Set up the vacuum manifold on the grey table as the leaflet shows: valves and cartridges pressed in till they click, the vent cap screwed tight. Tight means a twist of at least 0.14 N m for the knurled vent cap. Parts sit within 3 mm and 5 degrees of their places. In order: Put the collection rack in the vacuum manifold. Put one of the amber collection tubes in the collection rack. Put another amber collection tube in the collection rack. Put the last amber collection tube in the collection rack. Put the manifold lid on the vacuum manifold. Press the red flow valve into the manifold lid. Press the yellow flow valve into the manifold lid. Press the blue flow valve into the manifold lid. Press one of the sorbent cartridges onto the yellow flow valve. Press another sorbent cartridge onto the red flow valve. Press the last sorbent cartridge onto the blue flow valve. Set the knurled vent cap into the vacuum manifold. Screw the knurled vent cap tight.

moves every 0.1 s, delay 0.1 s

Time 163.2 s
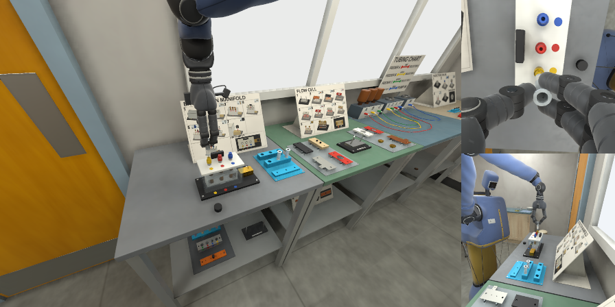C534 R474566362500600500538500407001t500487676i515510678m485510678e578458326 E499534

R497503500499500499500
R497504500
R499505499
R500505499
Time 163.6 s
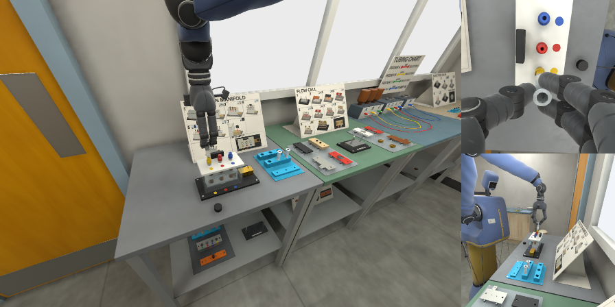C534 R474568363501600499538499407000t500487676i515509678m485510678e577459327 E499534

R499505499i500495498m500495498
R499498499t500506498
Ri500495498m500494498
R499499498
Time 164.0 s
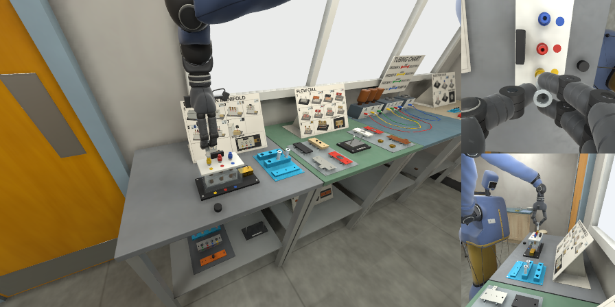C534 R474568363501600499538499407000t500488676i515509678m485510678e577459327 E499534

Ri500494498
hold
hold
Rt500509496i500493497m500492497
R499500500t500513494i500490495m500489495
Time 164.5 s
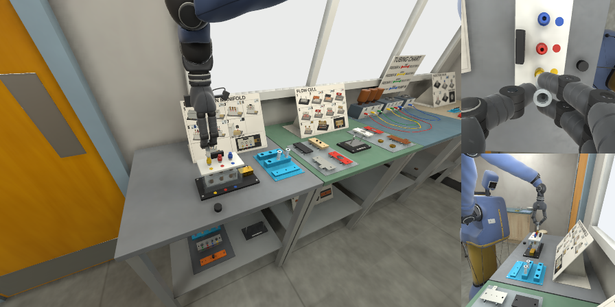C534 R474568363501600499538499407000t500488676i515509678m485510678e577459327 E499534

R499500501t500514494i500489495
R499501500t500509496i500493497m500493497
R499502499m500493497
R499503499t500510496i500492497m500492497
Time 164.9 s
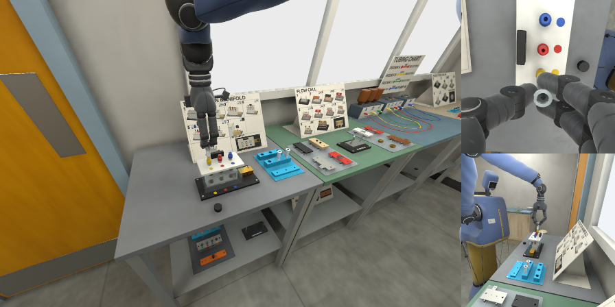C534 R474568363501600499538499407000t500488676i515508677m485509677e577460327 E499534

R499504499t500511495i500491496m500491496
R499506499t500513495i500490496m500490496
R499507498t500513494m500489496
R499507498i500490496
